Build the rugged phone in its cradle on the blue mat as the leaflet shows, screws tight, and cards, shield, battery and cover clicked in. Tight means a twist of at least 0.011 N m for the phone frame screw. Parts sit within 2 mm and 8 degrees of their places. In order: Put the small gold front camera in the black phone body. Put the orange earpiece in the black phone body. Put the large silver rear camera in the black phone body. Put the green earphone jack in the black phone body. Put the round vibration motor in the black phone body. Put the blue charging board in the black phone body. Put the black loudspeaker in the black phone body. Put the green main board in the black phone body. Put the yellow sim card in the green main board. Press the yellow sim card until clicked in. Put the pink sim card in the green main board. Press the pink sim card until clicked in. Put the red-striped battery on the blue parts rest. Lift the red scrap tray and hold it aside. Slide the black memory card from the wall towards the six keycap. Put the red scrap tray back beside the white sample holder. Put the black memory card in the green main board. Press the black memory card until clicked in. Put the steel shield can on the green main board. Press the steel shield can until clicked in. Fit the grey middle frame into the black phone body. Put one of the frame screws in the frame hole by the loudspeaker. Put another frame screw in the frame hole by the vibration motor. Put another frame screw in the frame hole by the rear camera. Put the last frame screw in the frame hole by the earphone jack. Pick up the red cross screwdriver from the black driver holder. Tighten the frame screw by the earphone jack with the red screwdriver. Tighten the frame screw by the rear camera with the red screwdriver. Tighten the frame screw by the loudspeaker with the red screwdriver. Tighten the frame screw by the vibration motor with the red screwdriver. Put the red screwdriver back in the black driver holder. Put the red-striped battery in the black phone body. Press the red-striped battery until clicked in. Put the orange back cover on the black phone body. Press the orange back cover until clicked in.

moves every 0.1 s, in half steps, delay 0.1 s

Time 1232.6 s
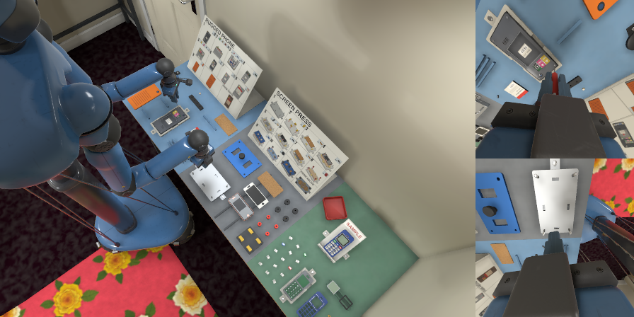C567 R465826384500600499431500427000e391788346 L426835473501600500534500594014e347788441

L497506498502584501500
L496508499500586500500
L496508499499586502500
L497508498499584502500
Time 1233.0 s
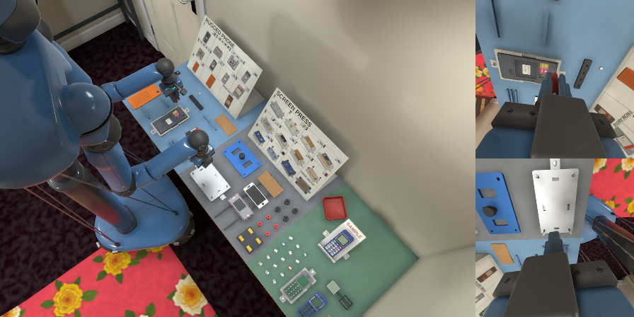C567 R466826384500600499431500427000e391788346 L426835473501600500584499555014e347788441

L496506495502584501500
L496508495500586500500
L498508496499586502500
L499508497499584502500
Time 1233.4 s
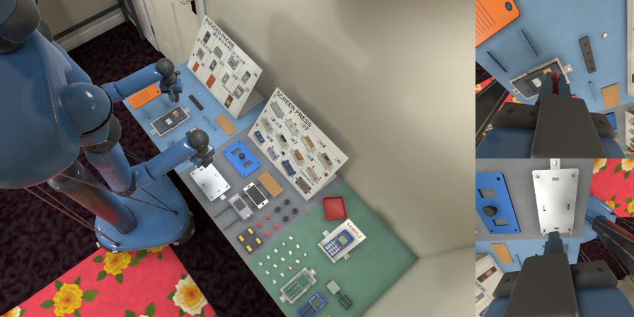C567 R465826384500600499431500427000e391788346 L427835473501600500600499493014e347788441

L499508497499584502500
L499508497499584502500
L498508496500586500500
L498506496500586500500
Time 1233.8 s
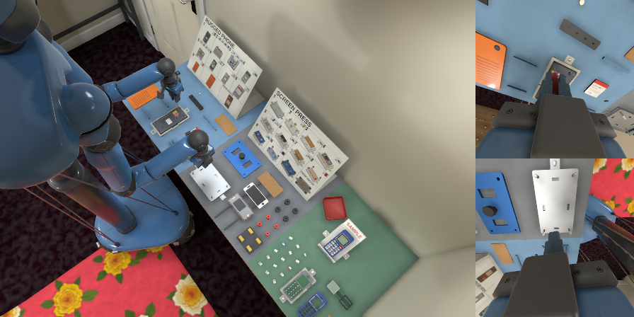C567 R465826384500600499431500427000e391788346 L427835473500600500576500435014e348788441

L497508498500586500500
L495508497500584500500
L495506497500584500500
L493508496500584500500
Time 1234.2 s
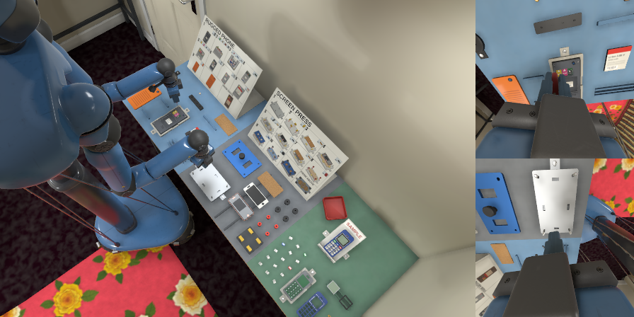C567 R465826383500600499431500427000e391788346 L427835473501600500522500402014e348788441

L496508495501586503500
L494508494501586503500
L494508494499584502500
L494508494499584502500
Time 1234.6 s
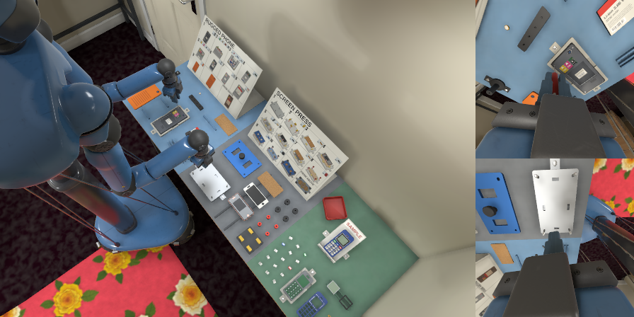C567 R466826384500600499431500427000e391788346 L427835472500600500459500409014e348788441

L496508495499586502500
L496508495499586502500
L493508496500586500500
L493506496500586500500
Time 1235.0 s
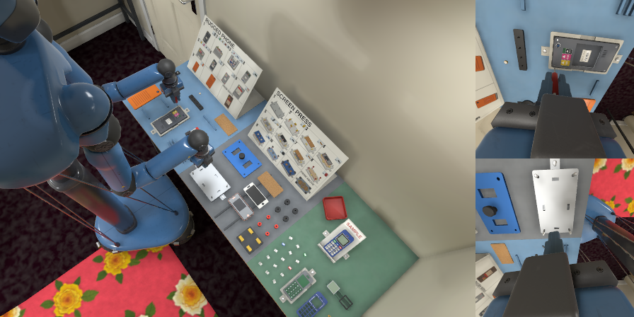C567 R465826384500600499431500427000e391788346 L427835472500600500412500452014e348788441

L495508497499584502500
L494508498499584502500
L492508497500584500500
L494508498500580500500
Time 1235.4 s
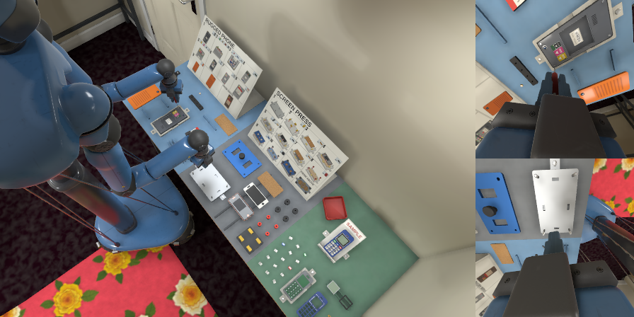C567 R465826384500600499431500427000e391788346 L427835472500600500401500514014e347788441

L495508497501550503500
hold
hold
hold
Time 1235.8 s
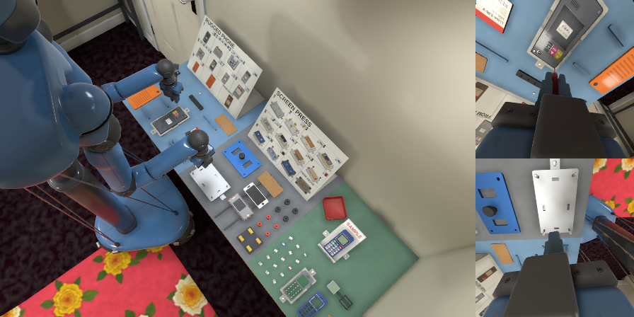C567 R465826384500600499431500427000e391788346 L426835472500600501409500542014e347788440

L497498498500500500500
L498498499499492502500
L500500500499452502500
L499502497500410500500
L498502496501392498500
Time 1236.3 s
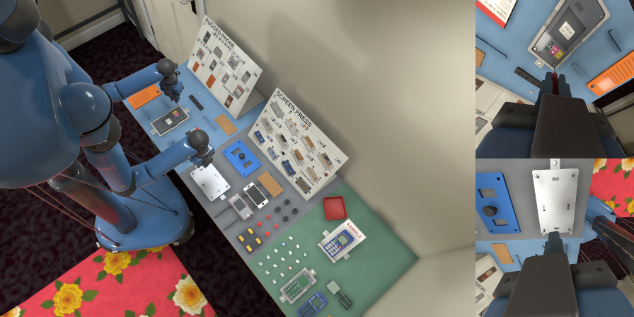C567 R465826384500600499431499427000e391788346 L427835472499600500404499527014e348788441

L499502497500390500500
L499502497500388500500
L498502499500388500500
L498502499500388500500
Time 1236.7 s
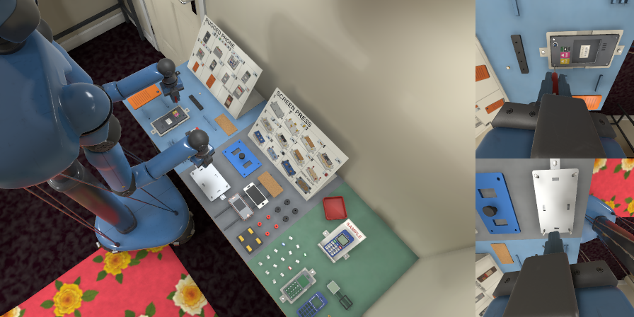C567 R465826384500600499431500427000e391788346 L427835472500600500415500447014e348788441

L498500499500388500500
L498500499500388500500
L498502499500388500500
L498502499500386500500
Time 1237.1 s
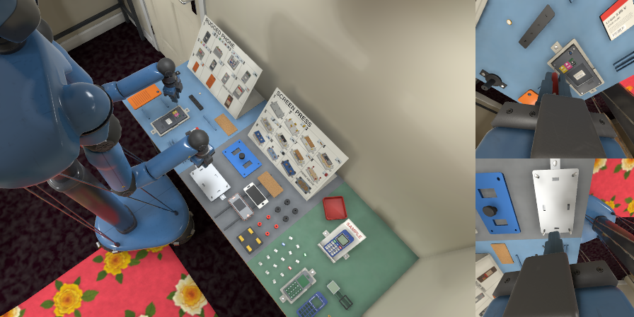C567 R466826384500600499431499427000e391788346 L427835473500600499485499401014e348788441

L497502501500388500500
L497502501500388500500
L496502499500388500500
L497502498500388500500
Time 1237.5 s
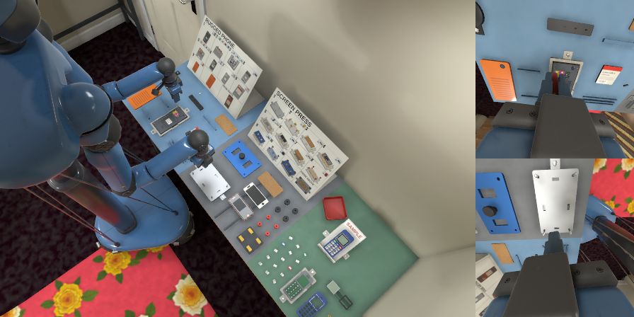C567 R466826384500600499431500427000e391788346 L427835473500600499566499425014e348788441

L497502498500388500500
L497502498500388500500
L494502498500386500500
L494502498500386500500
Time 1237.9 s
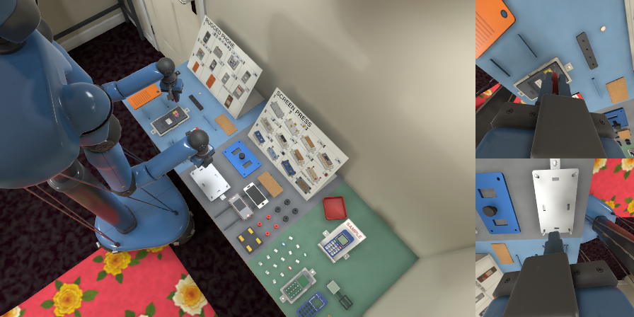C567 R466826384500600499431500427000e391788346 L427835473500600500600500501014e348788441

L496500495502388501500
L499500494502388501500
L498502496500388500500
L495502497500388500500
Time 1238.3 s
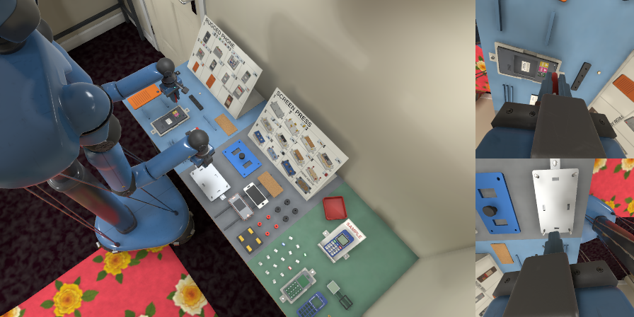C567 R465826384500600499431500427000e391788346 L426835473500600500564500577014e347788441

L495502497500396500500
L496504495501436498500
L497506498501478498500
L497508498500496500500
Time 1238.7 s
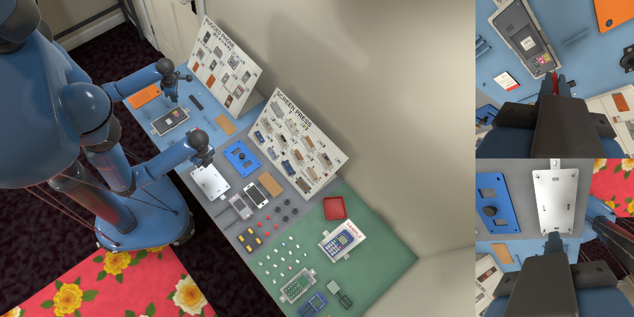C567 R466826384500600499431499427000e391788346 L426835473500600500499500600014e347788441

L497508498
hold
R498504499
hold
hold
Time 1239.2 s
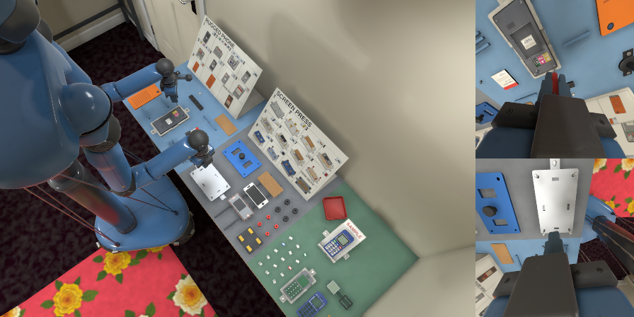C567 R465826384500600499431500427000e391788346 L426835473500600500497500600014e347788441

L498508496502506501500
L497508498502536501500
L496508499500568500500
L496508499499582502500
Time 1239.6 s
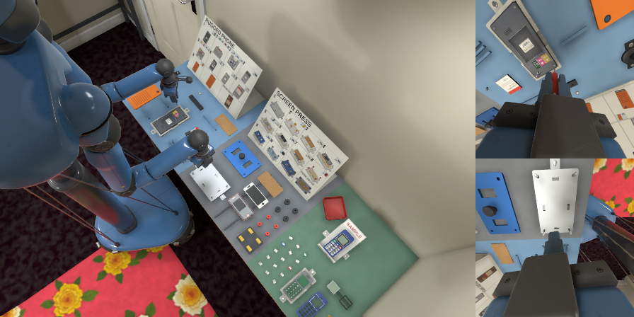C567 R465826384500600499431500427000e391788346 L426835473500600501516499599014e347788441

L497508498499584502500
L497508498500586500500
L497508498500586500500
L499508497500584500500
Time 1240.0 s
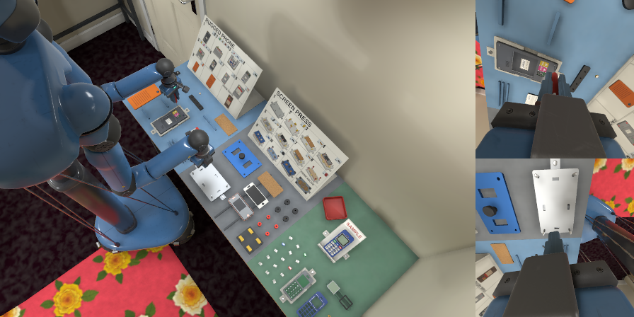C567 R465826384500600499431500427000e391788346 L426835473501600500571499570014e347788441

L501508498499584502500
L501508498500586500500
L501508498500586500500
L501506498500584500500
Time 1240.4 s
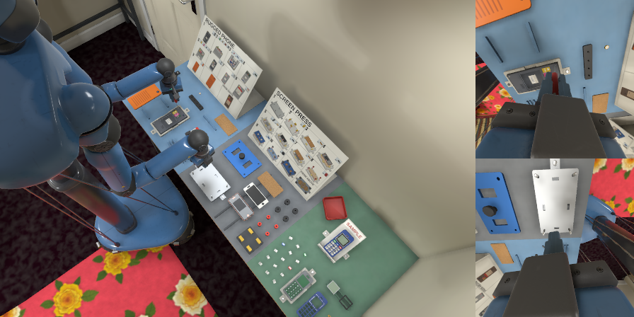C567 R465826384500600499431500427000e391788346 L426835473500600500599500514014e347788441

L500506500498584499500
L498508499498586499500
L497506498501586498500
L495508497501584498500
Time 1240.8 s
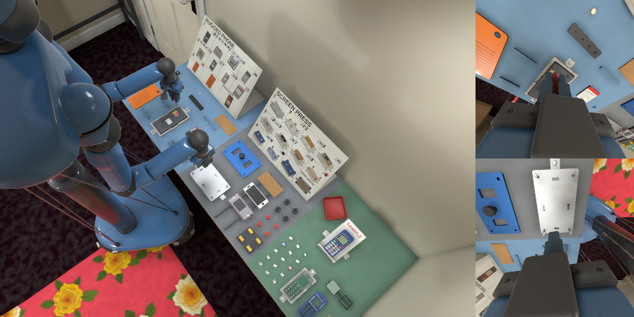C567 R465826384500600499431500427000e391788346 L427835473500600499588500452014e348788441

L496508495500584500500
L497508493501586503500
L497508493499586502500
L497508493499586502500
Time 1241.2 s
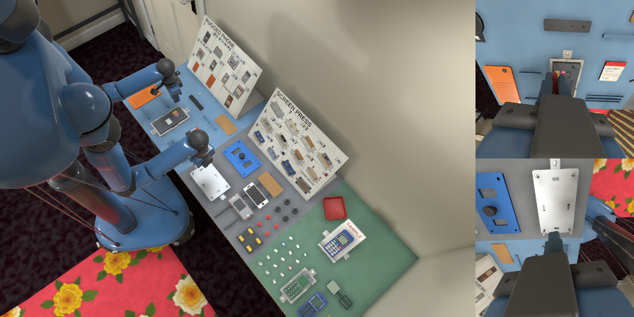C567 R465826384500600499431500427000e391788346 L427835473500600500543500409014e347788441

L497508493499586502500
L497508493499584502500
L497506493500584500500
L496508495498586499500
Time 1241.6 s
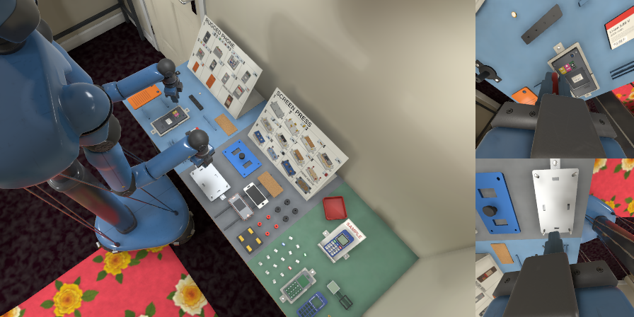C567 R465826384500600499431500427000e391788346 L427835473500600500481500402014e348788441

L497508498497586501500
L497508498499584502500
L497508498500584500500
L494508498500586500500
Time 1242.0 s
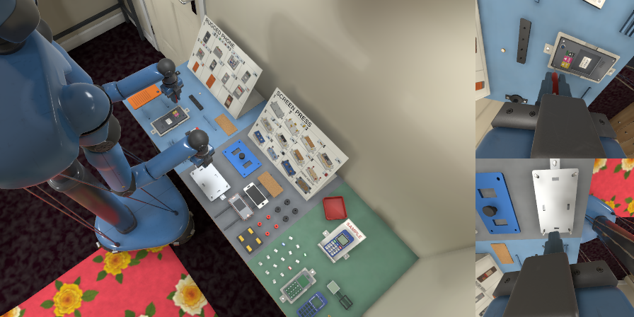C567 R465826384500600499431500427000e391788346 L427835472500600500426499433014e348788441

L494508498500586500500
L494508498500584500500
L496508495502584501500
L495508497502584501500
